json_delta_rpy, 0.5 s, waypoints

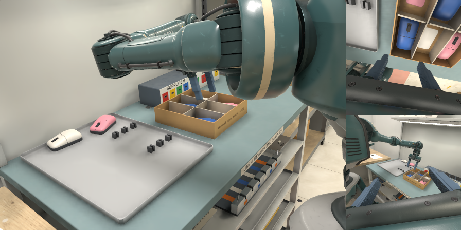R 328 -240 323, 4 100 -7, 93 -1 38, 110. L 447 247 135, -17 -22 -96, 78 -62 1, 66. Base. Camera -413 337 455, 91 2 -41, -1 -100 -7

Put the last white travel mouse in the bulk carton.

{"right": {"position": {"x": 0.0, "y": 0.1, "z": 0.0}}, "left": {"position": {"x": -1.5, "y": 36.1, "z": 0.0}, "rotation": {"roll": 1.9, "pitch": -1.4, "yaw": 2.8}, "grip": 0.64}}
